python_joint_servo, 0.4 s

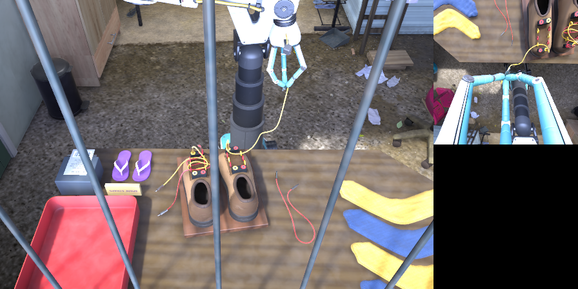R joints 118 30 -103 109 -66 78 25, 403 15 1128, 1 12 -99, -64 -76 -10, 1, tips 0 -9 198, 3 3 199, -6 4 198. Torso joints 398. Base. Camera 1298 -304 1835, -69 8 -72, 14 99 -2
arm.servo_j([2.065, 0.527, -1.795, 1.900, -1.158, 1.356, 0.434])
arm.gripper.move(0.001)
arm.move_thumb(0.000, -0.009, 0.198)
arm.move_index(0.003, 0.003, 0.199)
arm.move_middle(-0.006, 0.004, 0.198)
torso.move(0.398)
base.move(0.000, 0.000, 0.000)

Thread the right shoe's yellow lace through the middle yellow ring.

arm.servo_j([1.911, 0.794, -1.918, 2.069, -1.348, 1.096, 0.631])
arm.gripper.move(0.000)
arm.move_thumb(0.000, -0.004, 0.197)
arm.move_index(-0.003, -0.001, 0.196)
arm.move_middle(-0.001, 0.001, 0.195)
